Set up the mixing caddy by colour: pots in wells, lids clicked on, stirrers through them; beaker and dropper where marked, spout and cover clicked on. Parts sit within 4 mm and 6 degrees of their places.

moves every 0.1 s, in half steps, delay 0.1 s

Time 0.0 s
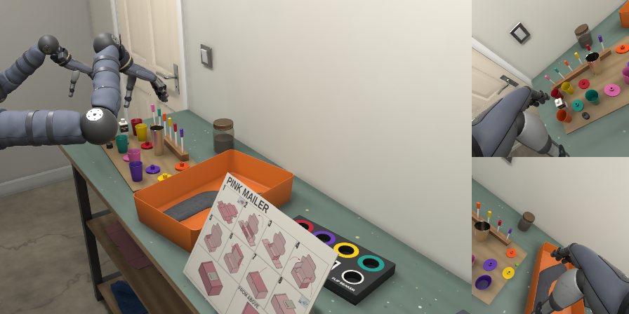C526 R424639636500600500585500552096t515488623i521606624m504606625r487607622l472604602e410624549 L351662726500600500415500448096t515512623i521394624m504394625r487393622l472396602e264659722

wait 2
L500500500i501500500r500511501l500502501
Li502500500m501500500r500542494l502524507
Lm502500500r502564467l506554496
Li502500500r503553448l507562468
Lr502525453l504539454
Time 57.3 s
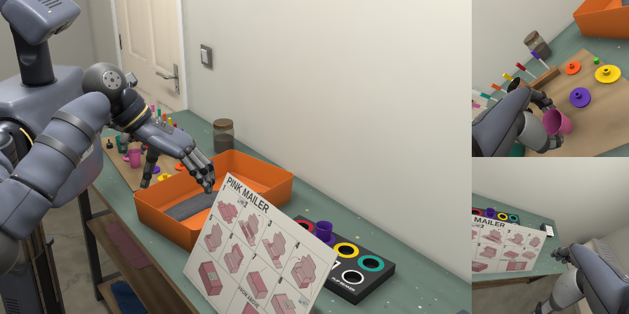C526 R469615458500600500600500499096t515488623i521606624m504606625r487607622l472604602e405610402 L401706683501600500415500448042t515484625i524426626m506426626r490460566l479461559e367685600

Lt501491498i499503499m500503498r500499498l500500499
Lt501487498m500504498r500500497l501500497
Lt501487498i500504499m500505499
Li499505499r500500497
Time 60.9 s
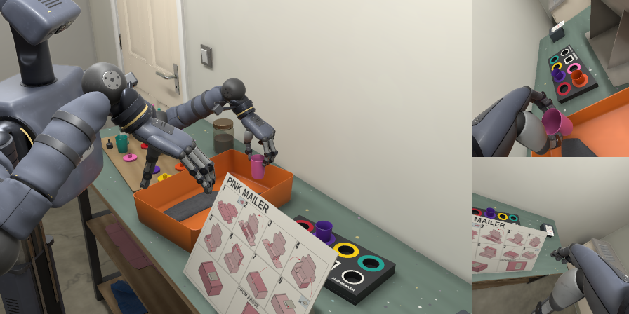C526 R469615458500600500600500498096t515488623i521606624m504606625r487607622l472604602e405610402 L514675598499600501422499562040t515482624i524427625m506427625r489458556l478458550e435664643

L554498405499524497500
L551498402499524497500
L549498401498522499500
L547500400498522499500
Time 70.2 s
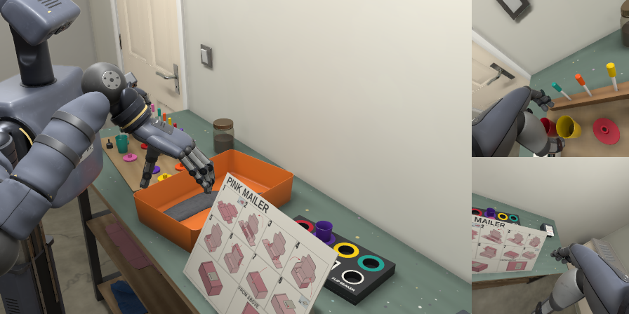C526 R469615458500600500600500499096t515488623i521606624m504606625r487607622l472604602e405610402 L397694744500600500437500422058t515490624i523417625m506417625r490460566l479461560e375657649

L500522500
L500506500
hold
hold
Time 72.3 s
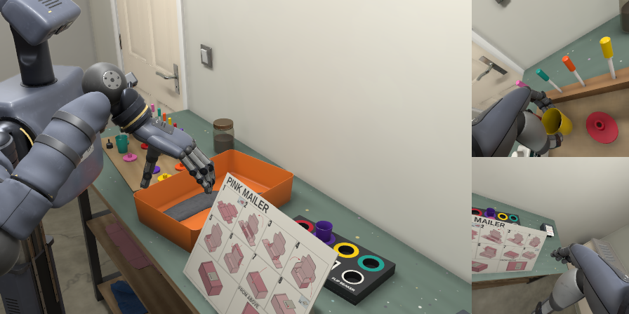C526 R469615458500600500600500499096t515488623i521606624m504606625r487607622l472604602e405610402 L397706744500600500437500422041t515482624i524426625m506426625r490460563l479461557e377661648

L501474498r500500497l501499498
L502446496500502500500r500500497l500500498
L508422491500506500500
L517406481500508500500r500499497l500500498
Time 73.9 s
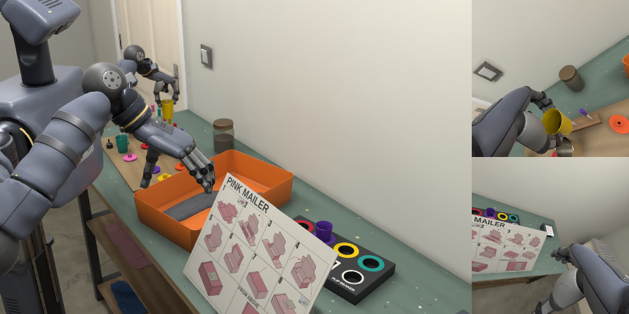C526 R469615458500600500600500499096t515488623i521606624m504606625r487607622l472604602e405610402 L434665701500600501421501439041t515482625i524426625m506427625r490458556l478459551e374667641

L572498418498512499500
L570500417498512499500
L570500417498512499500
L570498417498512499500
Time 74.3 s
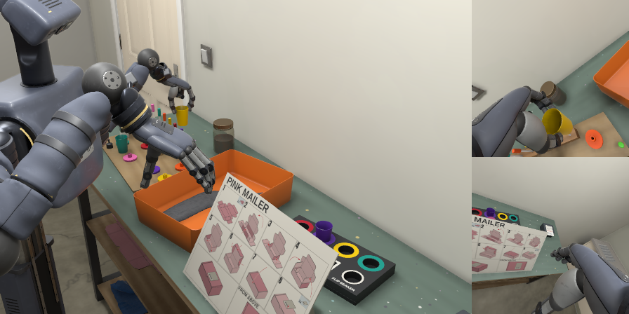C526 R469615458500600500600500499096t515488623i521606624m504606625r487607622l472604602e405610402 L449665682500600500416500446041t515482625i524426625m506427625r490458556l478459551e378670640

L570498417498512499500
L570500417498512499500
L570500417501512498500
L570500417501514498500
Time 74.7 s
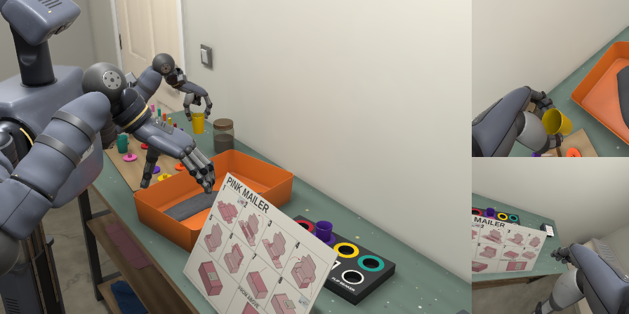C526 R469615458500600500600500499096t515488623i521606624m504606625r487607622l472604602e405610402 L465665664500600500411500454041t515482625i524426625m506427625r490458556l478459551e386671642

L570500417498514499500
L570498417498512499500
L570498417500512500500
L569500416500512500500
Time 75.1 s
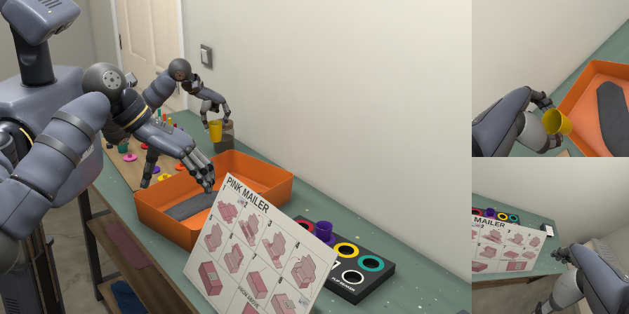C526 R469615458500600500600500499096t515488623i521606624m504606625r487607622l472604602e405610402 L480665646500600500407500462041t515482625i524426625m506427625r490458556l478459551e396670646

L569500416498512499500
L570498417498512499500
L571498415498512499500
L571500415499512497500
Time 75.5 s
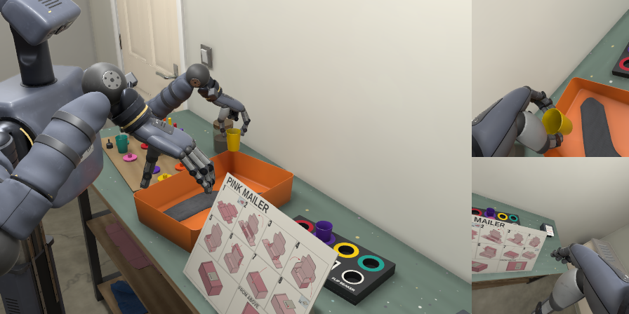C526 R469615458500600500600500498096t515488623i521606624m504606625r487607622l472604602e405610402 L496665627500600500404500471041t515482625i524426625m506427625r490458556l478459551e412664651

L572500418499512497500
L570498417498512499500
L571498415498512499500e589488471
L571498415498514499500e589504449
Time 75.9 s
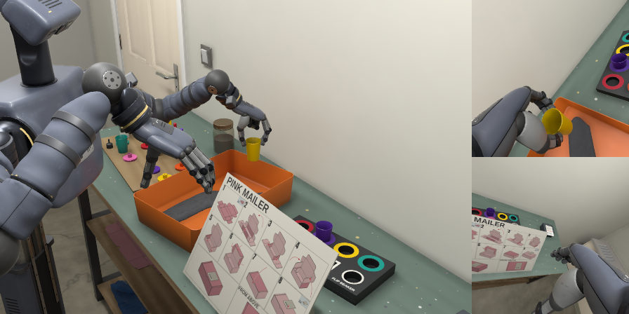C526 R469615458500600500600500498096t515488623i521606624m504606625r487607622l472604602e405610402 L511665610500600501402500479041t515482625i524426625m506427625r490458556l478459551e431656652

L572498413498514499500
L572498413498512499500
L572500413499512497500
L572502413499512497500
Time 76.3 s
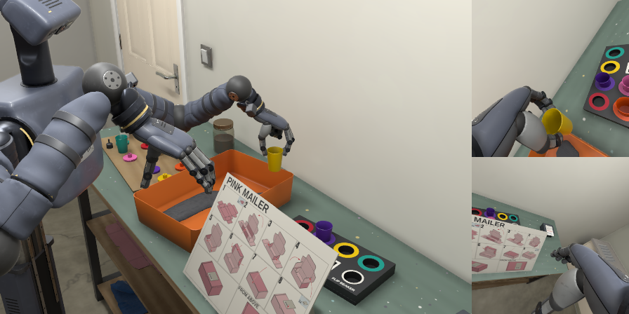C526 R469615458500600500600500499096t515488623i521606624m504606625r487607622l472604602e405610402 L527665591499600501401500488041t515482625i524426625m506427625r490458556l478459551e450657639

L572504413498512499500
L572506413498512499500
L572510413499512497500
L570516413499512497500
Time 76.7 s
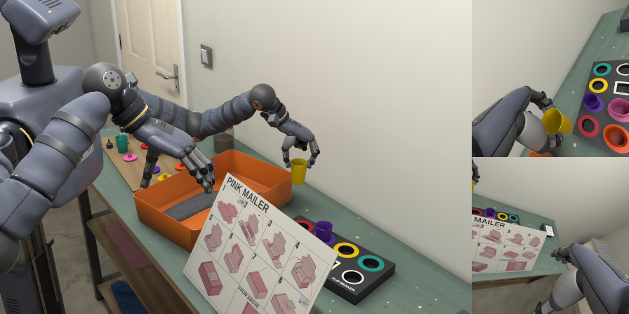C526 R469615458500600500600500499096t515488623i521606624m504606625r487607622l472604602e405610402 L542666573500600501400500497041t515482625i524426625m506427625r490458556l478459551e464657622

L569522414498512499500
L569528416498510499500
L565538419498510499500
L562550422499510497500
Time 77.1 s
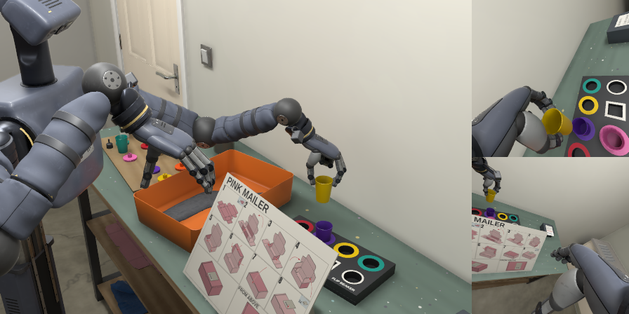C526 R469615458500600500600500499096t515488623i521606624m504606625r487607622l472604602e405610402 L557672555500600500400500504041t515482625i524426625m506427625r490458556l478459551e473654604

L556564430499510497500
L547574442498510499500
L531576459498510499500
L518572473
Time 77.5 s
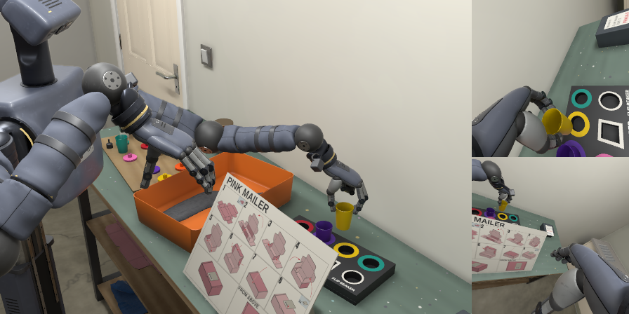C526 R469615458500600500600500499096t515488623i521606624m504606625r487607622l472604602e405610402 L569686542499600500401499511041t515482625i524426625m506427625r490458556l478459551e477651589

L508560486498504499500
L503544493498504499500
L501524498
hold
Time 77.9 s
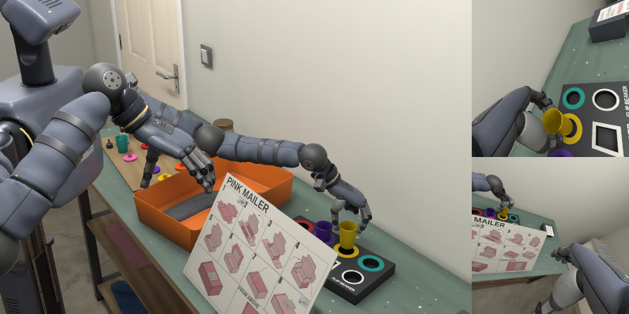C526 R469615458500600500600500499096t515488623i521606624m504606625r487607622l472604602e405610402 L571697540500600500401500514041t515482625i524426625m506427625r490458556l478459551e477652583

L498500499
hold
hold
L500506500
